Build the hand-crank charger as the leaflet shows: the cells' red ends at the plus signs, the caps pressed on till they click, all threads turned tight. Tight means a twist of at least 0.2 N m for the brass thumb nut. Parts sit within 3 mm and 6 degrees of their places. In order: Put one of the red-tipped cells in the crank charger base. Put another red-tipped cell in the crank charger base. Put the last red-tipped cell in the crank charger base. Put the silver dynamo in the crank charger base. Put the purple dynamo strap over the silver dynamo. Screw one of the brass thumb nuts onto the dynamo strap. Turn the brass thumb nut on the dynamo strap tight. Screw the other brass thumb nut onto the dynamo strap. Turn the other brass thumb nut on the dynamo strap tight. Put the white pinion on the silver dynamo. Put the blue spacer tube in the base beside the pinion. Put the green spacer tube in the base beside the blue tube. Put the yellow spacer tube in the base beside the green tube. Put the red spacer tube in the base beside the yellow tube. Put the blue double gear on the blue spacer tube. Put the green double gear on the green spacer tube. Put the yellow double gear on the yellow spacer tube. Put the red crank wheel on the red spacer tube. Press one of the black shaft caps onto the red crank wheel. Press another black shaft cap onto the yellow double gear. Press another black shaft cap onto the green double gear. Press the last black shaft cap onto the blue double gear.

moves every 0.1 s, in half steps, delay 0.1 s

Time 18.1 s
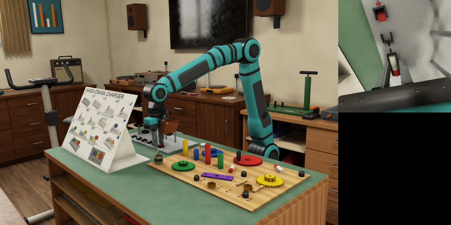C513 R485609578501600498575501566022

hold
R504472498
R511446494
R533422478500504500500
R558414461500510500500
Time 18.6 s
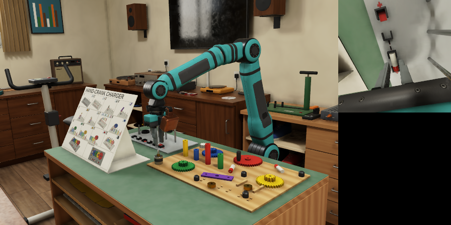C513 R487602577501600498575501566022

R592428437500516500500
R615444419500520500503
R633462407500520500500
R638470404500522500500
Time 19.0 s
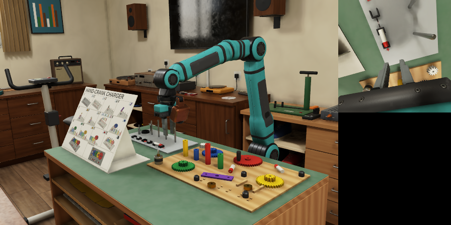C513 R503592565500600498582501558025

R640478403500522500500
R642488402501524498500
R643498402501522498500
R642506402501522498503
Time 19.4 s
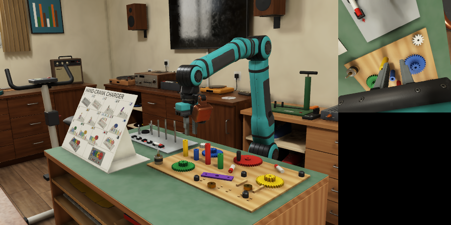C513 R526590549500600499588500547025

R643510401500522500500
R643512401498524499500
R643512402498524499500
R642514403499524497500
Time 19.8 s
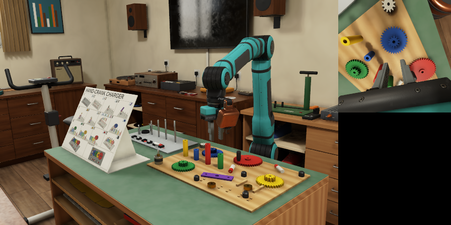C513 R549592533499600500594501535028

R641516401501522498500
R641518402501522498500
R640520402500522500500
R635522406498522499503
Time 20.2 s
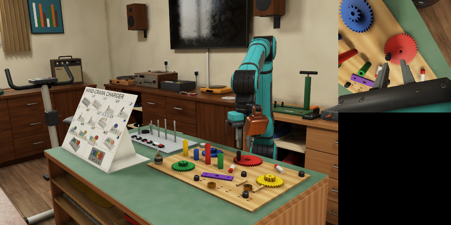C513 R572595517499600501597500523028

R622524416498520500500
R602524429498518498500
R572526449
R543528470
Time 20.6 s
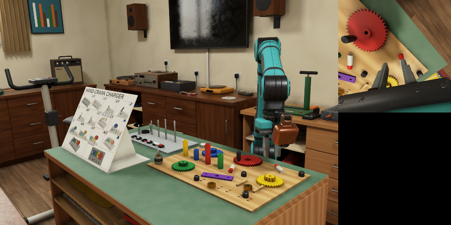C513 R588598505499600500599501513031

R522522489
R508512497500502500500
hold
hold
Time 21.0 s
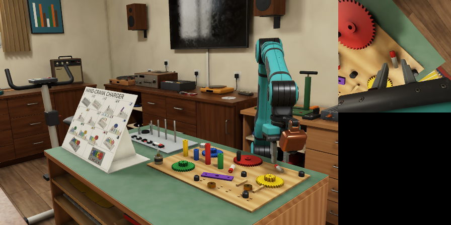C513 R592602502500600500599500511031

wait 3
R500496504
hold
R499496506
R500496504
hold
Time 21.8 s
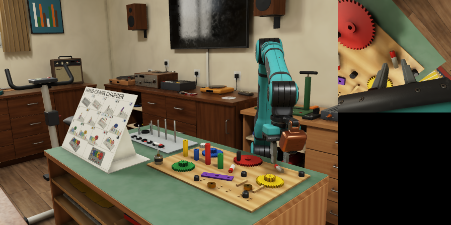C513 R592602502500600500599500511031

hold
R499512506498498500500
R499528508498496498500
R499536508
R499532506
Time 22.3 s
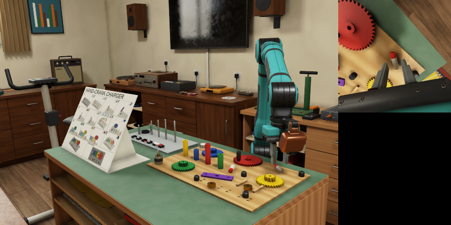C513 R592604503500600500599500513031

R499522504
hold
hold
hold
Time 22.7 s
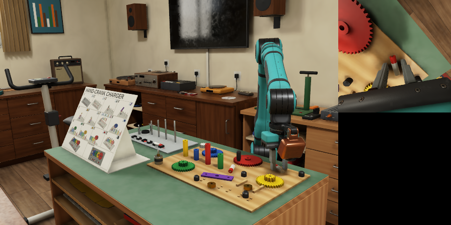C513 R592608503501600500599499513031

hold
R502496502500500500469
hold
hold
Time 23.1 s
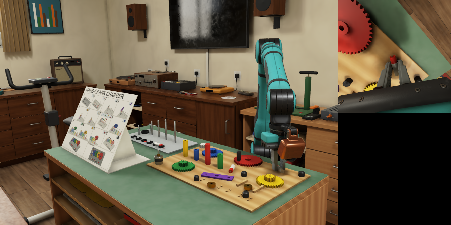C513 R592608503501600500599499513013

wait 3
R480484518500498500500
R457468535500494500500
R423444560500490500500
R398428580500486500500
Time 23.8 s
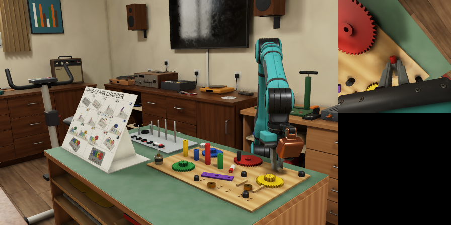C513 R588606506501600500599499515013

R378424594500484502500
R368430602500482502500
R362452607502480502500
R358474611502480502500
